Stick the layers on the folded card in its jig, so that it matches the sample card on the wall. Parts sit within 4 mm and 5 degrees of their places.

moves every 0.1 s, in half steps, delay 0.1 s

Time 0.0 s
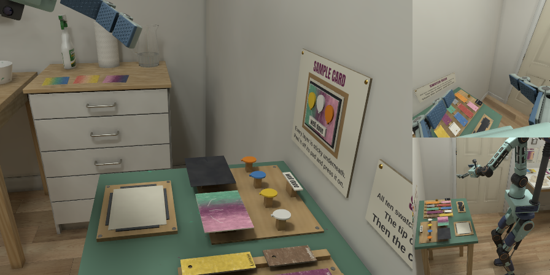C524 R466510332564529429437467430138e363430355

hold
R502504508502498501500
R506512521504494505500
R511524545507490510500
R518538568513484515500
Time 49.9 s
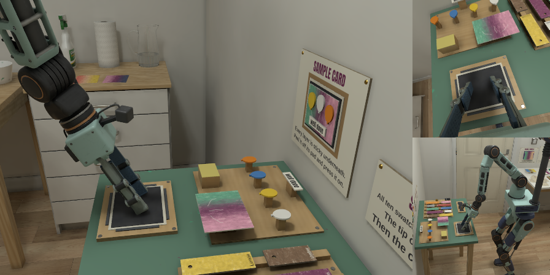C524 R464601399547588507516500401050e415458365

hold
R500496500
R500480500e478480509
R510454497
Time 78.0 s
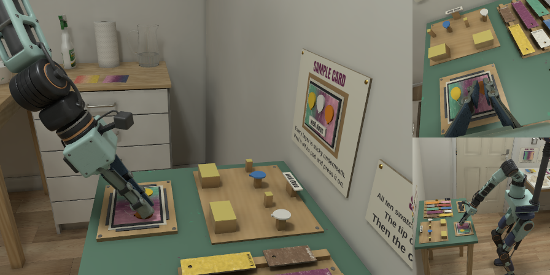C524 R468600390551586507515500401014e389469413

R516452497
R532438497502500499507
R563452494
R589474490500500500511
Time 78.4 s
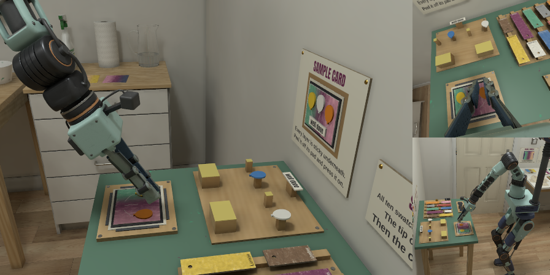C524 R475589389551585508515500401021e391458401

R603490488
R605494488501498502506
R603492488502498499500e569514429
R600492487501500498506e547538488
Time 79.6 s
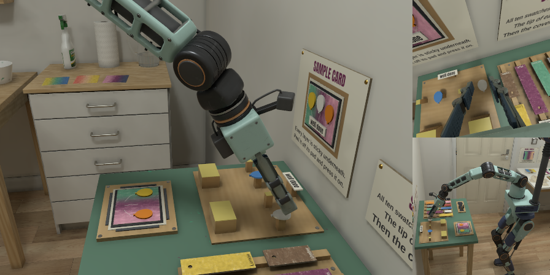C524 R533589381551586508515500401044e423485390

R502510501
R500506500
hold
hold
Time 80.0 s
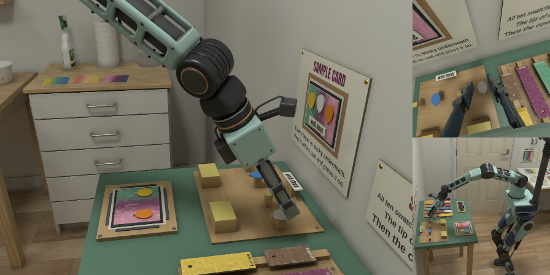C524 R533591381551585508515500401044e423486389

hold
R501510502
R501518502501498502500
R502520501
R502514501
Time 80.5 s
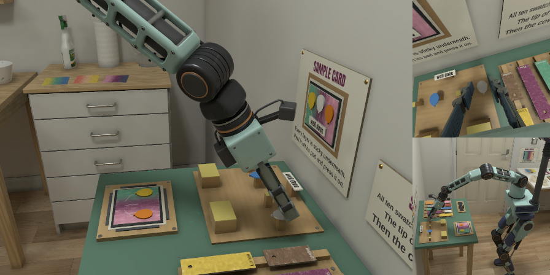C524 R533593382551586508516500401044e424488389

hold
hold
hold
R500500500500500500484
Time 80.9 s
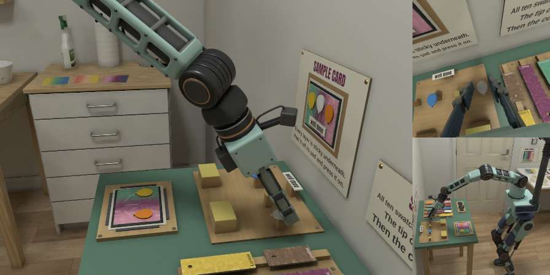C524 R534594382551586509516500401044e425488389

hold
hold
hold
R500500500500500500497
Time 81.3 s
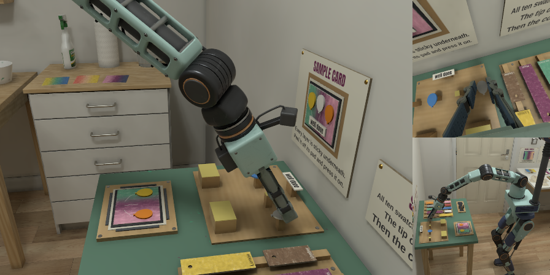C524 R534594382551586509516500401029e425488389

hold
R498492501
R498478501500500500496
R485470505500500500509
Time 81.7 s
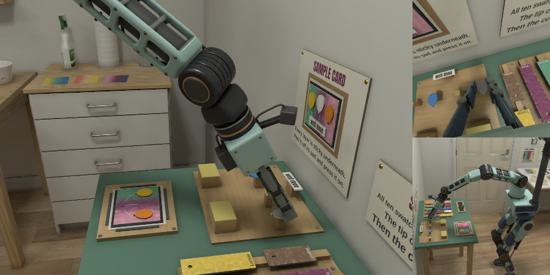C524 R533593382551586509516500401028e424488389

R462470511
R437476519
R415490523
R401502525
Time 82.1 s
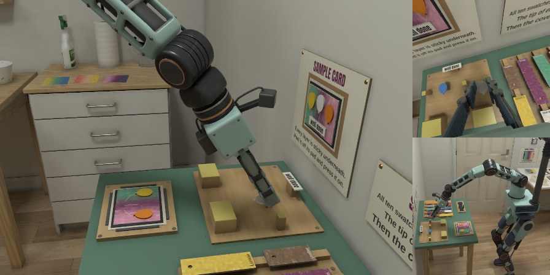C524 R521588386551585509516500401029e416475391

R396504529
R402502527
R406504526
R409506523
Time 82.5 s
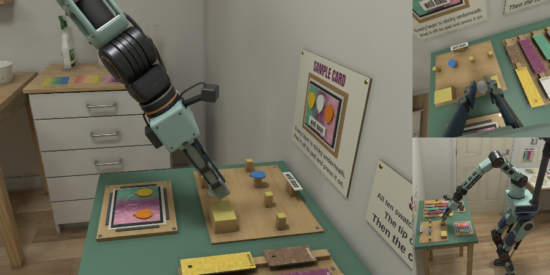C524 R499588392551585508516500401029e407461387

R402508523
R399508526
R403510525
R414518519
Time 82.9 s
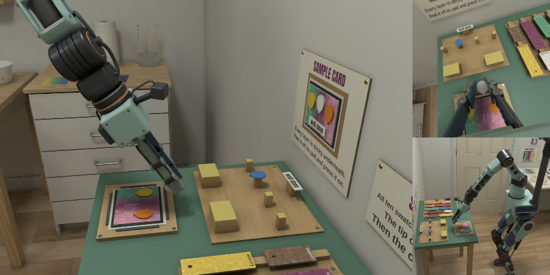C524 R477590398551586509516501401029e391459402

R441530513498500501500
R471536507
R490528503
R498516501
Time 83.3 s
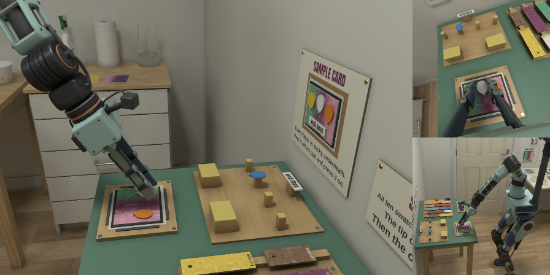C524 R469596400551586508516500401029e385463410

hold
R500502500
hold
R501502502
hold
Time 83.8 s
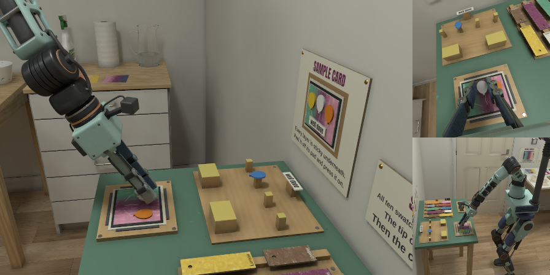C524 R469597400550586508516500401029e386465412

R500500500
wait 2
R500504500499502498500
R499508498
R499510498
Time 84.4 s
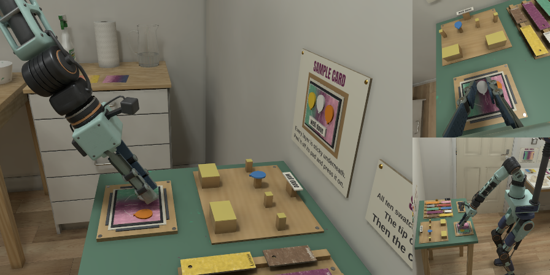C524 R469598400551586508515500401029e385467413

R501510498
R500508500
R500504500500500500510
R500502500500500500505
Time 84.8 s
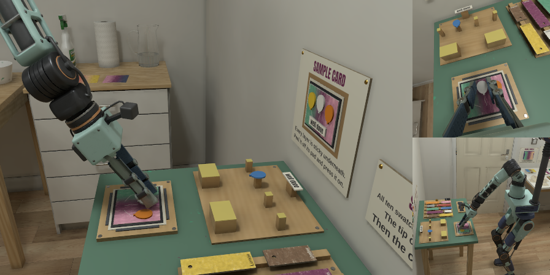C524 R469599400551586508515500401029e385469415

hold
hold
hold
R500496500
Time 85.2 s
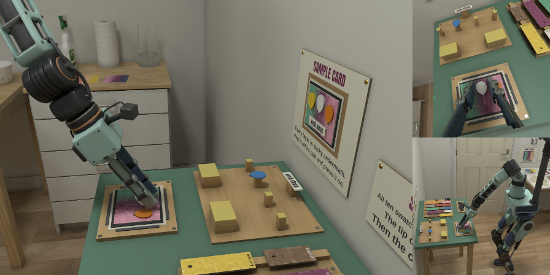C524 R469600399551586508515500401034e385469415

R500492500500500500480
hold
hold
hold
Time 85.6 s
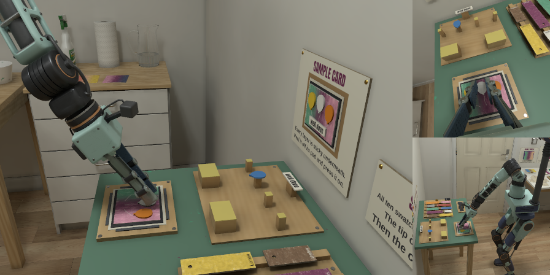C524 R469598399551586508515500401014e385468414

hold
hold
R500506500
R500512500
R501512502
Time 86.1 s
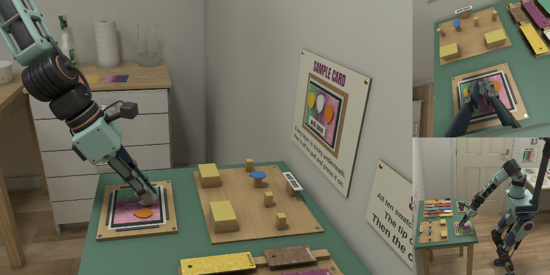C524 R469600399551586508515500401014e386469415

R501508502
R501510502
hold
hold
R501494502
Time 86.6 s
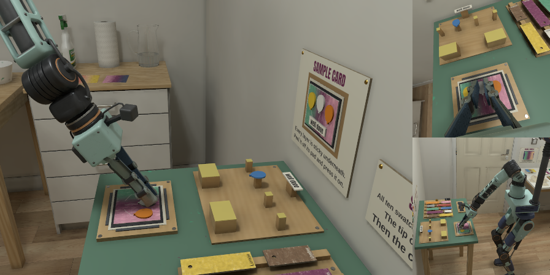C524 R469600399552585508515500401014e386470415

R502476501
R516452504
R533438505500500500514
R562452511
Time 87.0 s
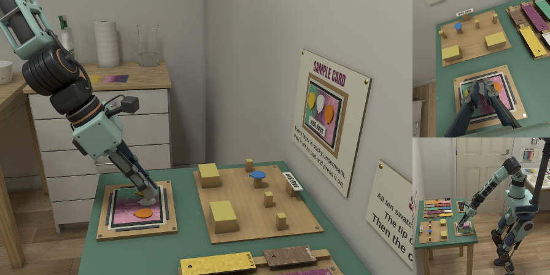C524 R471593400551585508515500401014e386460407

R586472514500500500525
R592488514
R585494512501500498500
R588496515503498497511
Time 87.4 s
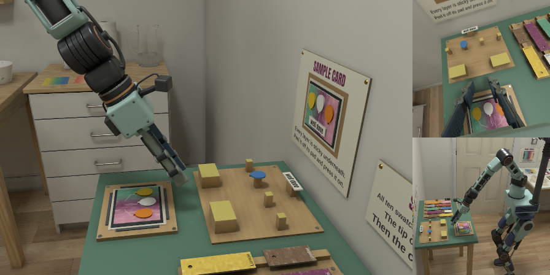C524 R489587403552585507515499401039e403458388

R595498518e591530398
R607494516501500498516e582546411
R606496521e574560432
R604498519504500499516
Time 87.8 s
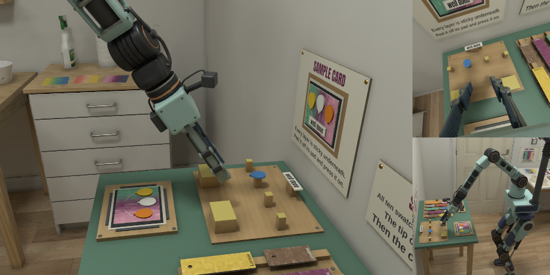C524 R510587406553585507515499401060e421467368

R604500519
R606504519501498498516
R604506519501498496500
R589514517501498496509
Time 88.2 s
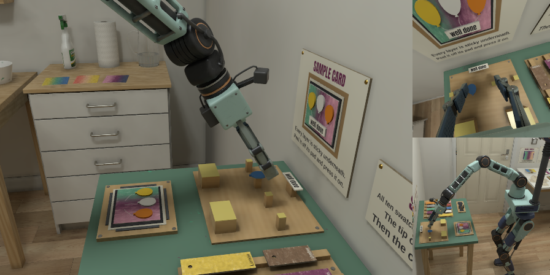C524 R533586409553585508515499401082e433486363

R562524513
R534528511
R515524508501500498500
R504516507
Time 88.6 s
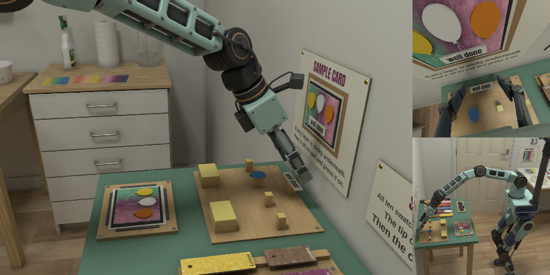C524 R545590410553584508516499401086e436498365

R499508504
hold
hold
hold
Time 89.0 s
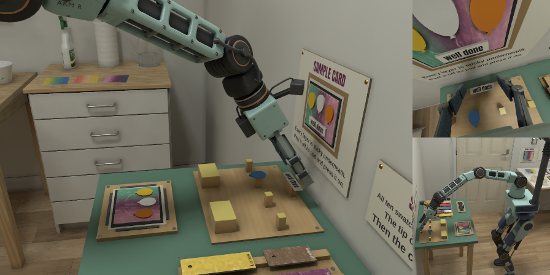C524 R545592411554584508515500401086e436500366

R500502500
hold
hold
hold
R498510501
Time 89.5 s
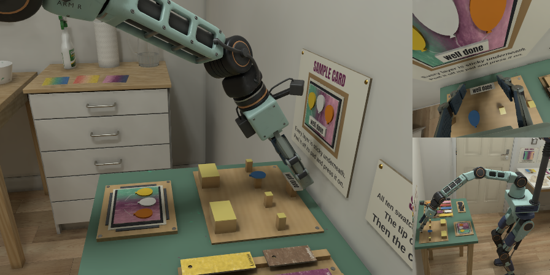C524 R545592411554584508515500401086e436500366

R497520503501498502500
R497520503
R498514501
hold
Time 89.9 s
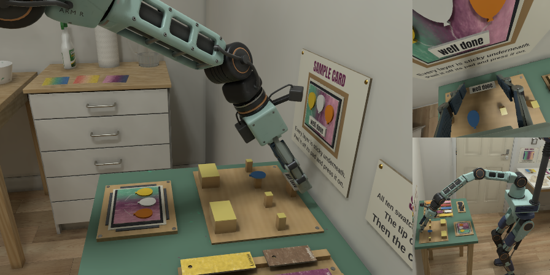C524 R545595411553584509516500401086e437502366

hold
hold
R500500500500500500484
hold
hold
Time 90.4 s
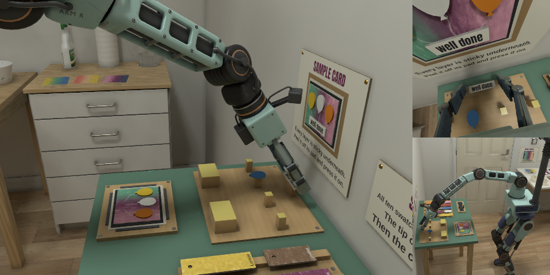C524 R544596411553584509516500401085e437502366

hold
R500498500
R500486500
R496472501
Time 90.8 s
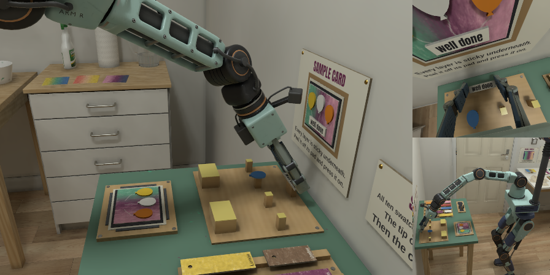C524 R544595411553584509516500401072e437501366

R476464497
R454466493
R426480489
R406496484
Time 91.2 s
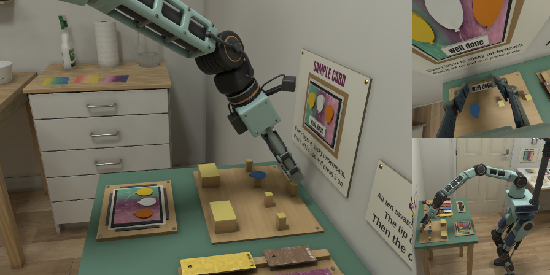C524 R538588410554584509516500401072e433486364

R395502483
R391504484
R391506484
R393506484497500503500
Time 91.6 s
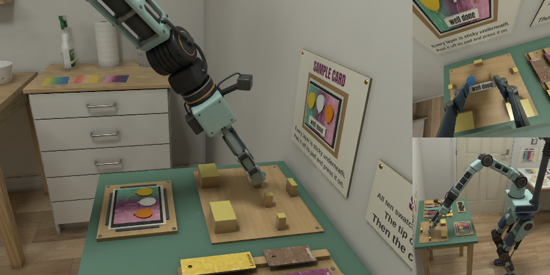C524 R518588407554583509516501401072e424471369

R408506486
R423508487
R426508489
R417506487
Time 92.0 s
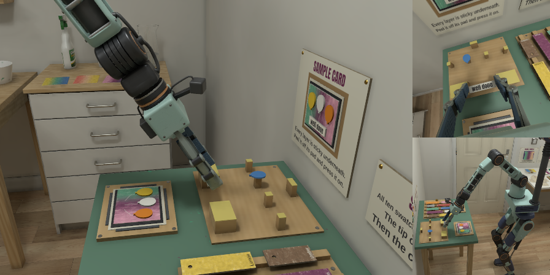C524 R498589404554584509516500401072e407461389

R405504482
R397502483
R395502483
R401508484
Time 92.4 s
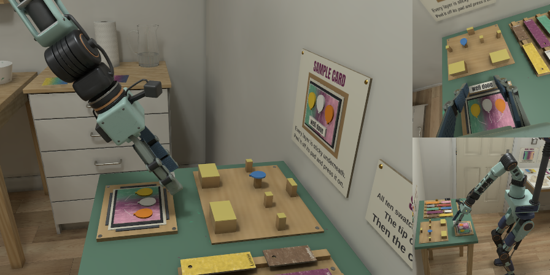C524 R478590401554584509516501401072e388462407

R409516483
R434530488
R465538494
R485534498498502501500
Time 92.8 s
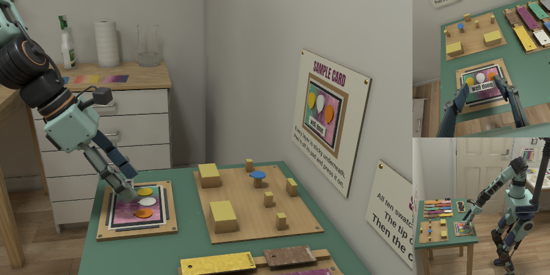C524 R459593398554584509516500401072e374465417

R494522500
R498510501
hold
hold
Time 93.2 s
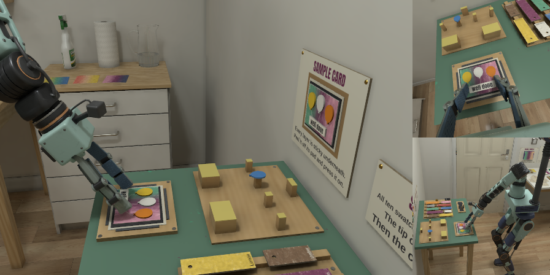C524 R457598398554584508515500401072e373470421

hold
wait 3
R500506500500498500500
R500510500
R500512500
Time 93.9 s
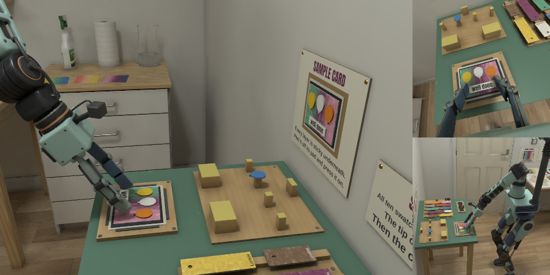C524 R457599398554584508516500401072e374471422

R500510500
R500508500
R500504500500500500506
R500502500
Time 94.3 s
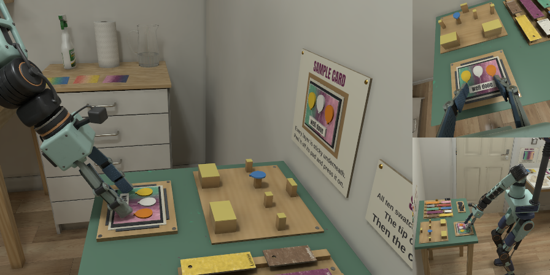C524 R457601398554584508516500401072e374473423

hold
hold
R500498500
R502492499
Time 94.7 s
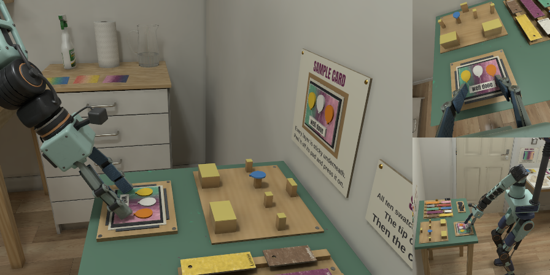C524 R457601398554584508516500401078e374473423

R502484499
R502488499
R500496500
hold
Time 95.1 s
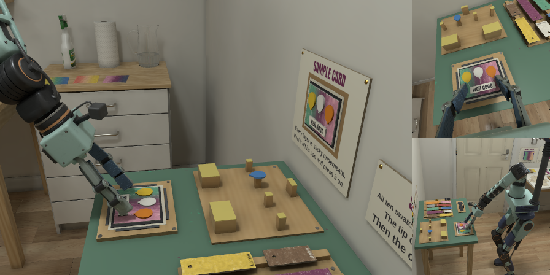C524 R457599398554584508516500401078e374471421

R501500502500500500468
hold
R500500500
hold
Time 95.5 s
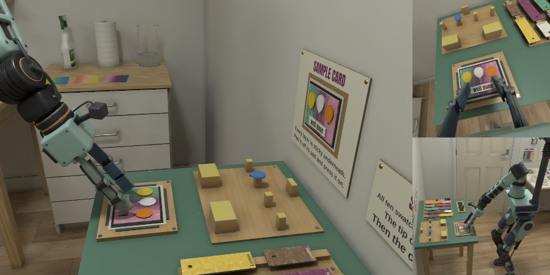C524 R457599398554584508516500401051e374471421

hold
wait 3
R500506500
R500510500
R500510500
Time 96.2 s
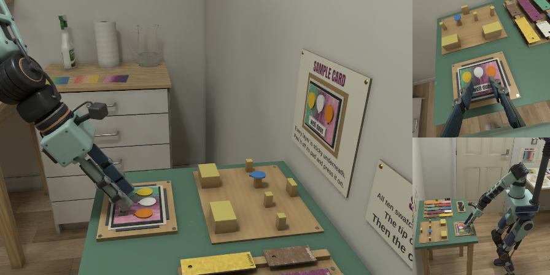C524 R457599398554584508516500401046e374472422

R500510500
hold
hold
R500494500
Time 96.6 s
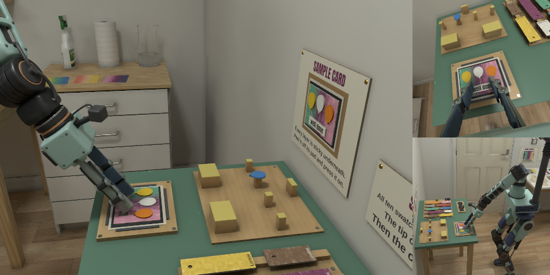C524 R457600398554584509516500401046e374473422

R500474500
R502446499
R501430502500500500516
R502440501
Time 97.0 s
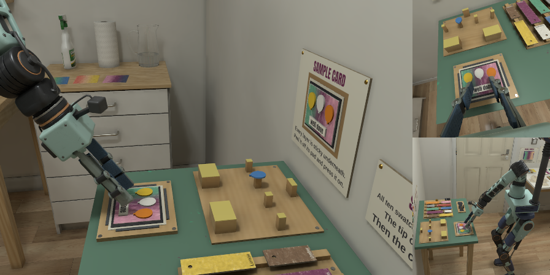C524 R457594398554584508516500401046e373465418

R504458501501500504537
R506468500500500506500
R507472502499500504536
R507474504499500504500
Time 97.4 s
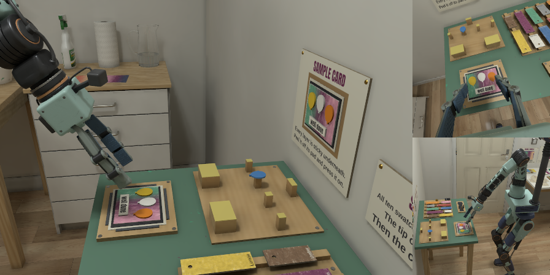C524 R458582398551585508516500401089e373450403

R509476503500500506533
R511480501500500506500
R513482502499500504527
R509486503
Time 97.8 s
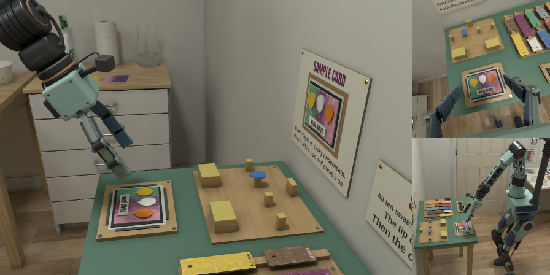C524 R460578398548587508516500401129e378443389

R509490502501500502500
hold
hold
R500500500
